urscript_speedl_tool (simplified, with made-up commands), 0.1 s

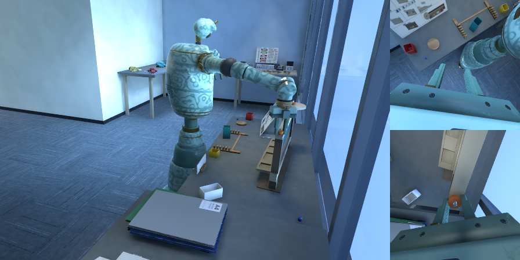R 407 432 1157, 0 100 0, 100 0 6, 28. L 204 364 2244, 18 88 -44, -91 -2 -42, 45. Base. Camera 744, 1 35 94, 100 -2 0

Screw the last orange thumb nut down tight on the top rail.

right: speedl(in_tool([0.004, 0.000, 0.000, 0.00, 0.00, 2.05]), a=5)
right: rq_move(255)
left: speedl(in_tool([0.000, 0.000, 0.000, 0.00, 0.00, 0.00]), a=5)
left: rq_move(150)
set_base([0.000, 0.000, 0.00])
